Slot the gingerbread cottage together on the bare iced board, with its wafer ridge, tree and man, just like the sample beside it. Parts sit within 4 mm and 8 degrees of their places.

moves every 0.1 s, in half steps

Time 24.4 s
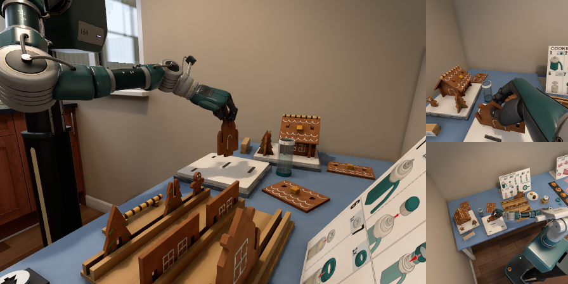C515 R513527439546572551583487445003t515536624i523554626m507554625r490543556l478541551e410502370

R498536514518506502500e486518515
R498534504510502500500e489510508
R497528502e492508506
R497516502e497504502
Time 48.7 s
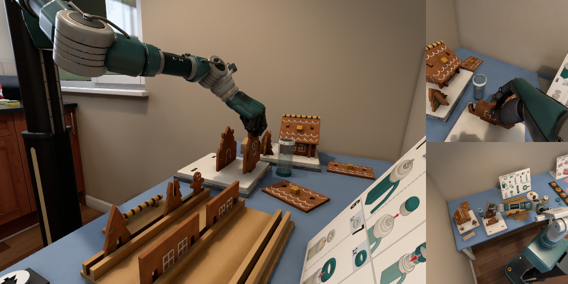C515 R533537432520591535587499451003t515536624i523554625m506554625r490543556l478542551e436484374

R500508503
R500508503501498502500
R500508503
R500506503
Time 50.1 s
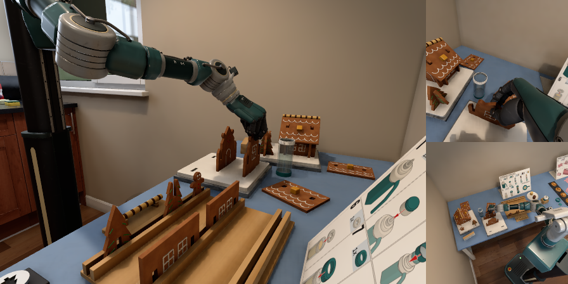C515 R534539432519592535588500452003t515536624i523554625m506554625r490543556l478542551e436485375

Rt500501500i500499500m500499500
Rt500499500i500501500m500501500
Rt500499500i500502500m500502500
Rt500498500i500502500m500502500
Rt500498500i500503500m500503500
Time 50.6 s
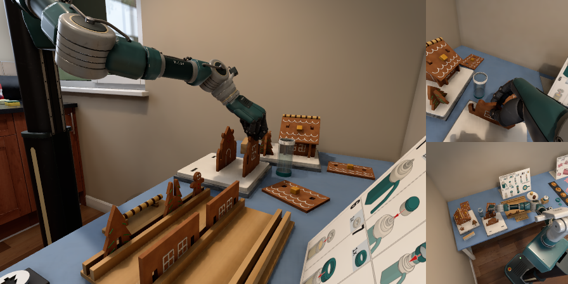C515 R534540432519592536588501452008t514533625i523556625m506557625r490543556l478542551e436485375

Rt500493500i500507500m500508500r500499502l500499501
Rt501495500i500507500r500498506l501498505
Rt501497500r500499504l500498504
Ri500503501r500497504l501497504
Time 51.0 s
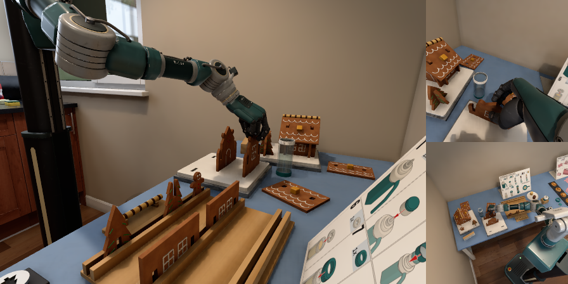C515 R534540432519592536588500452020t515528625i523563625m506564625r490541560l478540555e436485375

Rr500498504l500499504
Ri500501500
Rl500501503
Rr500500502
hold
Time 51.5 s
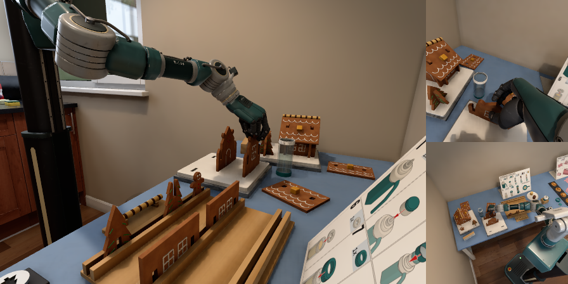C515 R534540432519592536588500452021t515529625i523565625m506564625r490539565l478539559e436485375

Rr500501501
Rr500501501
R497490500
R494470495
R491450487
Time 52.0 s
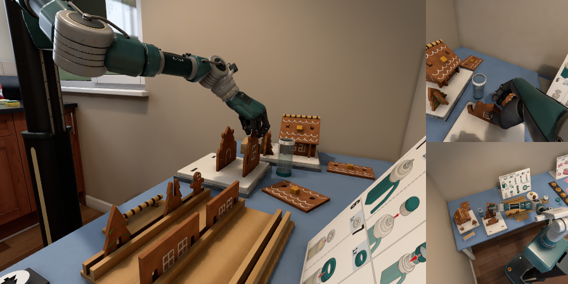C515 R533535431519592535587500452021t515529625i523565625m506564625r490540566l479539559e436484374

R488442484498500501500
R484448470497500502500
R476464448493500505500
R465484422487502506500e470470450
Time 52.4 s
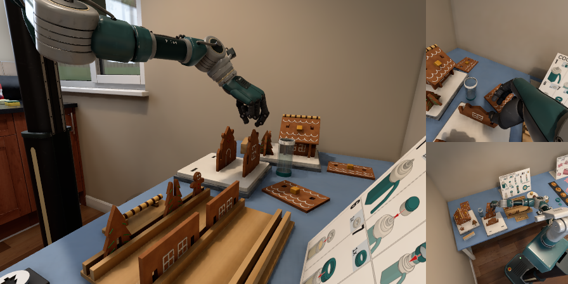C515 R529526421517593532587500451021t515529625i523565625m506564625r490540566l479539559e433480367

R457504401484502509500e459470446
R453518389481502511500e454474449
R454528386479502512500e453478455
R454534390479502512500
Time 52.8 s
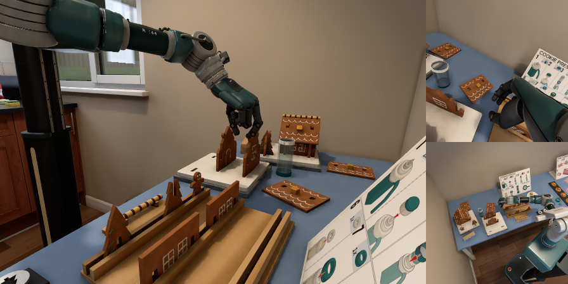C515 R519531396510598518586500450021t515529625i523565625m506564625r490540566l479539559e423474356

R456542392480504514500
R456548396480504514500
R459554404481502511500
R467554423486502508500
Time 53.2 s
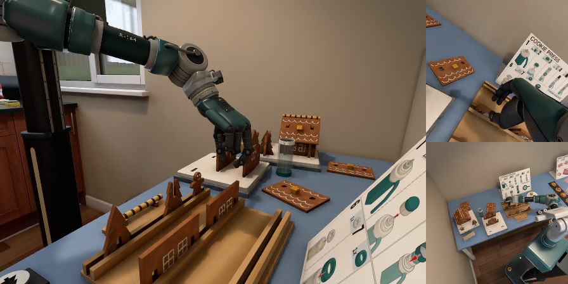C515 R510543374502600504585501448021t515529625i523565625m506564625r490540566l479539559e415472350

R478548452489502505500e490502497
R489534478
R497514492
R497504500498500501500
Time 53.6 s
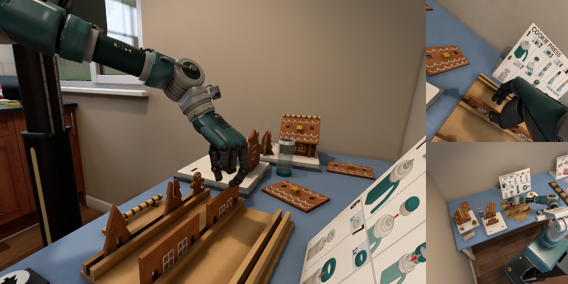C515 R508549368500600501585500447021t515529625i523565625m506564625r490540566l479539559e413473350

hold
hold
R498516504
R500532503
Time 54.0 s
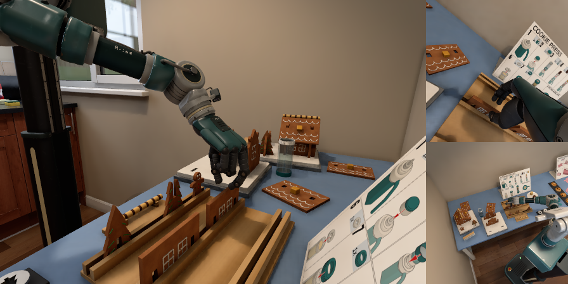C515 R508551368499600500585501447021t515529625i523565625m506564625r490540566l479539559e414474350

R500538503
R498530501
R497518502
hold
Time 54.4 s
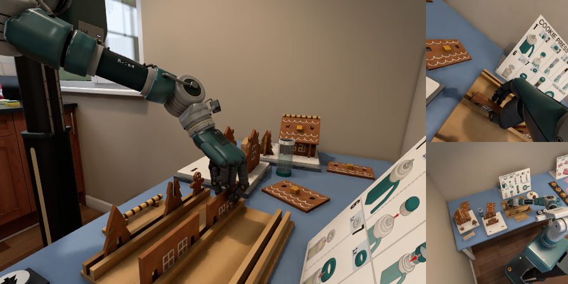C515 R508557368499600500585501447021t515529625i523565625m506564625r490540566l479539559e414477352

hold
hold
Rt500506500i500496500m500495500
hold
Rt500506500i500496500m500495500
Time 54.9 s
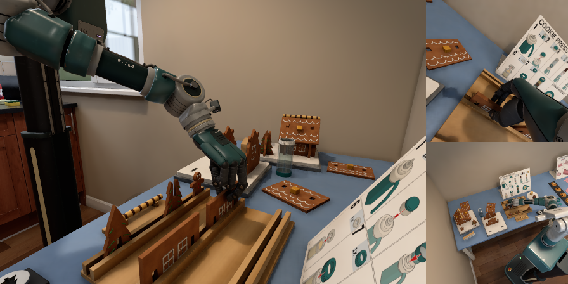C515 R508557368500600500585501447013t515533625i523561625m506560625r490540566l479539559e414477352

Rt500506500i500495500m500495500
Rt500505500m500495500
Rt500506500i500495500m500495500
Rt500501499i500495500m500500499
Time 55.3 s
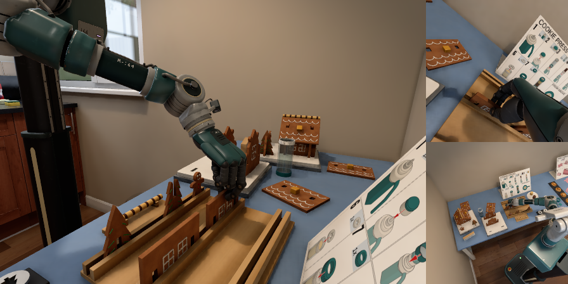C515 R508557368500600500585501447005t515537626i524557626m506557626r490540566l479539559e414477352

Ri500496500
Rt501511497i499497499m500495498r500500499
Rt501519494i499495497m500492497r500500497l500500498
Rt502524492i498492496m499490496l501500497
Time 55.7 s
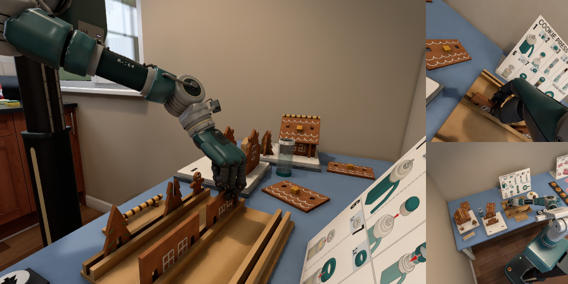C515 R508557368500600500585501447003t515538625i524557626m507557626r490540564l478539558e414477352

Rt502522492m499490495r500500497
R498486504t502520492m499489495r500500497l501501498
R498466504l500500498
R502438506500494500500r500500497l500500498
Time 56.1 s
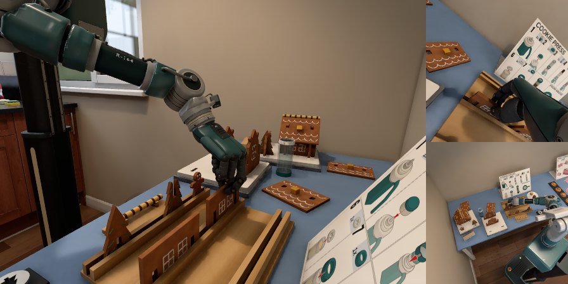C515 R508552369500600500585501447003t515539625i524557625m506557626r491540561l479540555e414476351

R502416513500484500500
R506402530500470500500i498490496r500500497l500501498e493452476
R512392552501456502500e501448480
R519390572501446502500
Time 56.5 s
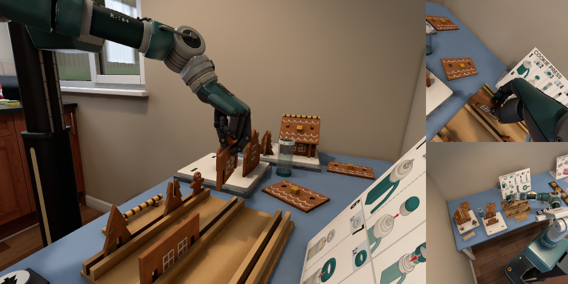C515 R511531376499600500596501471003t515539625i524556625m506556625r491540558l479541553e413466347

R521394585500440500500r499501498l500501498
R522404594502436499500
R525410598503434500500
R525416602501434502500r500502499
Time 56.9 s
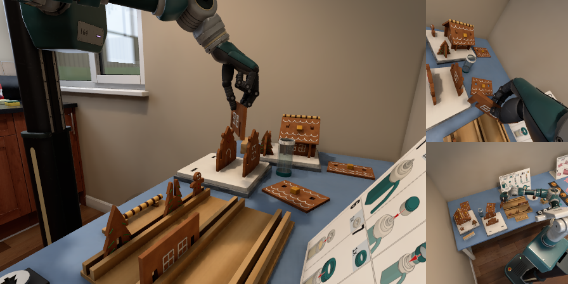C515 R516510396500600500598500519003t515539625i524556625m506556625r490541557l478541551e419460348

R527420608500432500500e561476531
R528430612502434499500e572478543
R529440617502436499500
R528458622500438500500
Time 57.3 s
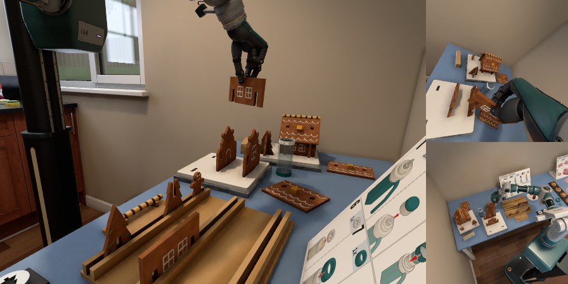C515 R522496420500600500578500563003t515539625i524556625m506556625r490543556l478542551e434456357

R528478627500442500500
R525512622500452500500
R521550605502466499500
R512588582502480499500e532542563
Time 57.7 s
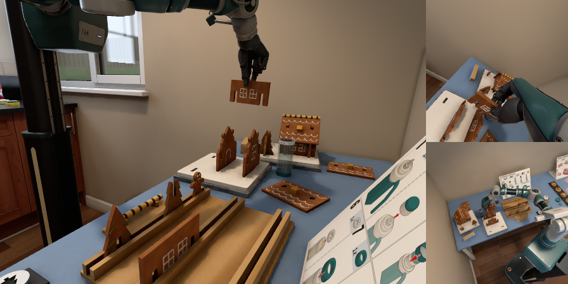C515 R528502445500600500554500584003t515539625i524556625m506556625r490543556l478542551e449459374

R505612560e517548549
R502616538
R501606522
R498580511499500498500
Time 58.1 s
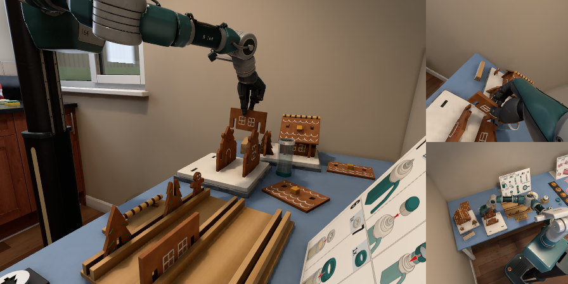C515 R529526452499600500553500585003t515539625i524556625m506556625r490543556l478542551e451469383

R497552507i498491497m499488494
R498526504
R497510502
hold
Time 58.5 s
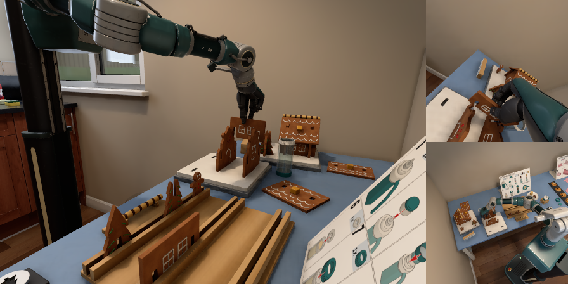C515 R529531453500600500553500585003t515539625i523557626m505556625r490543556l478542551e450473385

hold
R497502500500494497500
R495506496500486497500
R492506496500484497500
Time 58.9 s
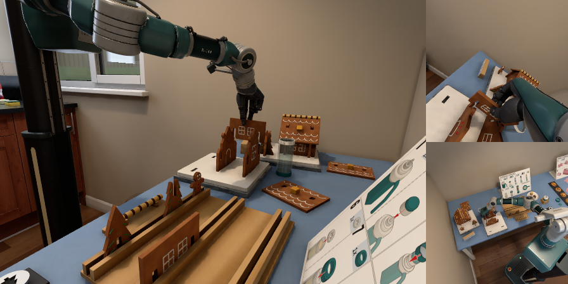C515 R528532452501600500547499588003t515539625i523557626m505556625r490543556l478542551e450474385

R494504499500486497500
R496504498500490497500t501519493i498490496
R496506501500494500500
R496516501
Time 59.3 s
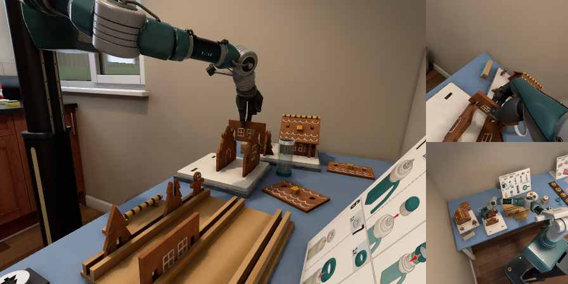C515 R528533451502600501541498591003t515538625i523557625m505555625r490543556l478542551e449475385

R497526502
R498530501
R500530503
R497524502
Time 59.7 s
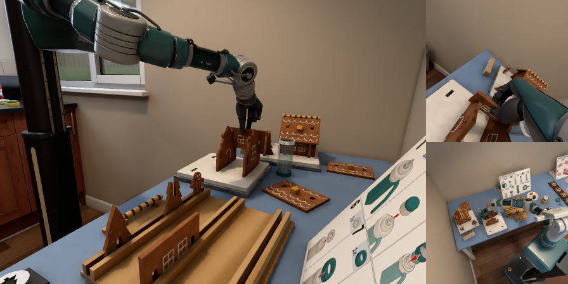C515 R528540451502600501541498591003t515538625i523557625m505555625r490543556l478542551e449478388

R497516502e502502506
hold
hold
hold
R500500503
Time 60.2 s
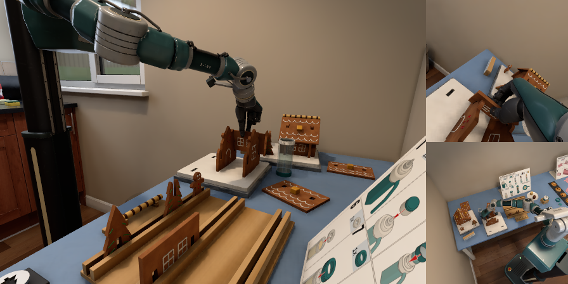C515 R528542451502600501541498591003t515538625i523557625m505555625r490543556l478542551e449478388

R500504503500498500500
R498508504
R497510502
R498510501t500519493i499491496
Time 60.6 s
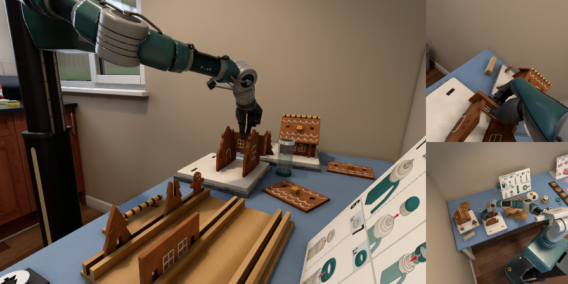C515 R528544451502600501541498591003t515538625i523557625m505555625r490543556l478542551e449479389

R498510501
R497510502
R497510502
R497508502
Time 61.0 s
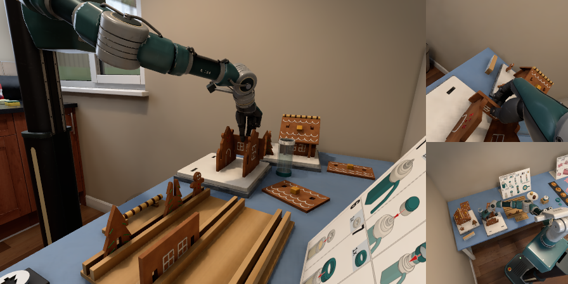C515 R528546451502600501541498591003t515538625i523557625m505555625r490543556l478542551e449480390

R497508502
R497510502
R497510502
R497510502
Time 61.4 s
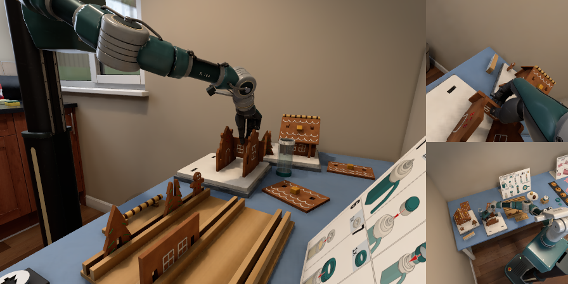C515 R528549451502600501541498591003t515538625i523557625m505555625r490543556l478542551e449481391

R498508501
R498510501
R497510502
R497510502
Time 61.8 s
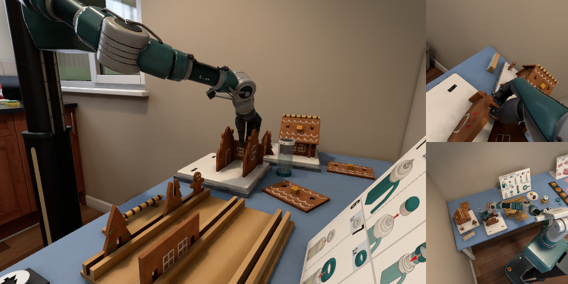C515 R528551451502600501541498591003t515538625i523557625m505555625r490543556l478542551e448483392

R498508501
R498508501
R498508504
R497508502
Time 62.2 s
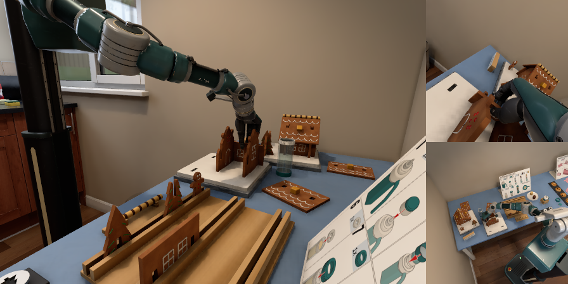C515 R528552451502600501541498591003t515538625i523557625m505555625r490543556l478542551e448483393

R498498501
hold
hold
hold
hold
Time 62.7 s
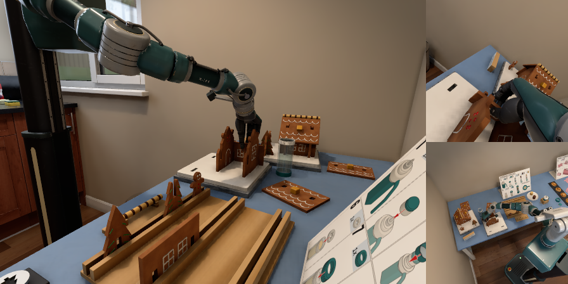C515 R528552451502600501541498591003t515538625i523557625m505555625r490543556l478542551e448483393

hold
Rt499513496i499494498m500492496
R497500502t500503499i500499499m500498499
Rt500499500i500501500m500501500
Rt500499500i500502500m500502500
Rt500498500i500502500m500502500
Rt500498500i500503500m500502500
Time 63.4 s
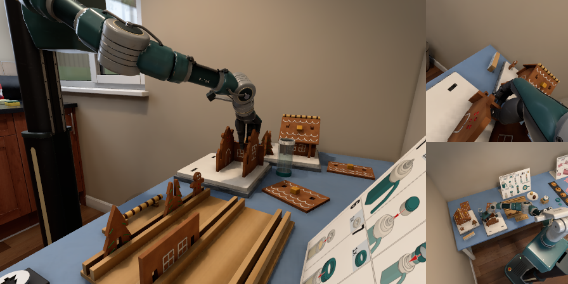C515 R528553451502600501541498591008t515536625i523559625m505558625r490543556l478542551e448483393

Rt500492499i500507500m500507500r500499502l500499501
Rt500494499i500505500r500497503l500499504
Ri500503500m501504500r500498506l500499503
Rm501501500r500499504l501499505
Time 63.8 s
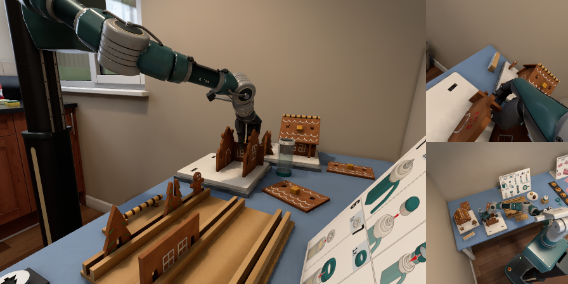C515 R528553451502600501541498591020t515529624i523564625m506564625r490540560l478540555e448483393

Ri500499500r500500503l501499504
Rr500500502l501499504
Rr500500502
Rr500500502
Rr500500502l500500501
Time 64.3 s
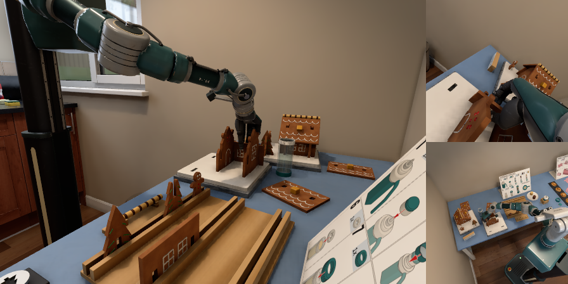C515 R528553451502600501541498591019t515529624i523563625m506564625r490540564l479539559e448483393

R498492501i500501500m500501500r500500502
R497472502
R497450502
R496438501
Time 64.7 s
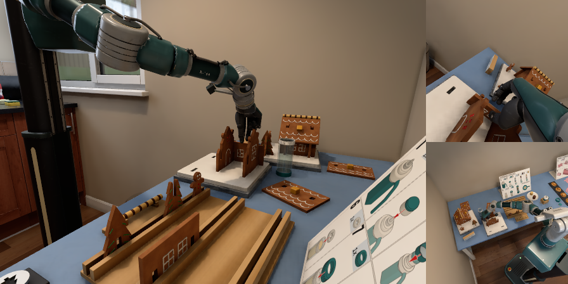C515 R528545451502600501541498591020t515529624i523564625m506565625r490540566l479539560e448481390

R496434501
R497432502
R494438495500504500500
R488452472500510500500e490474458
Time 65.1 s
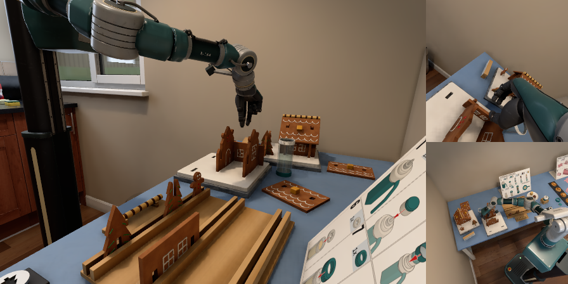C515 R527532450503600501542498591020t515529624i523564625m506565625r490540566l479539560e448476385

R477470443500520500500
R468484413500532500500
R457494391501542502500
R455500380501548502500
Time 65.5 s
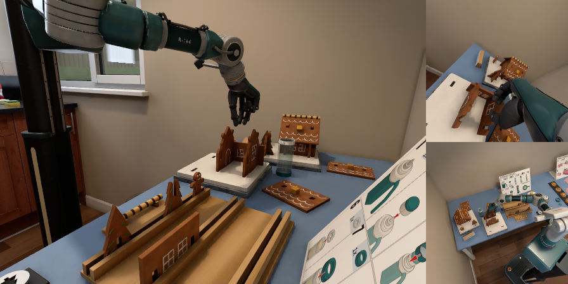C515 R520529429502600501564498576020t515529624i523564625m506565625r490540566l479539560e438472367

R455506380500550503500e419484420
R456510382498554501500e422482430
R456512382500556500500e419484440
R455514380501558502500
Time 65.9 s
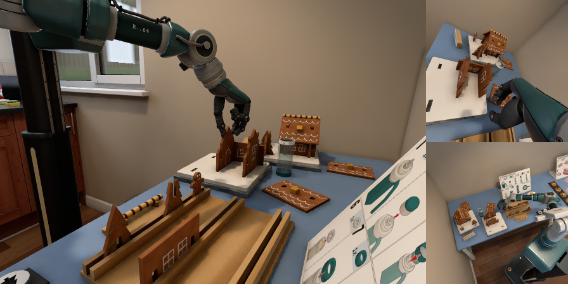C515 R511531402502600500589498545020t515529624i523564625m506565625r490540566l479539560e420469351

R456514379501558502500
R456516379500558500500
R455520380498558501500
R456522382498558501500
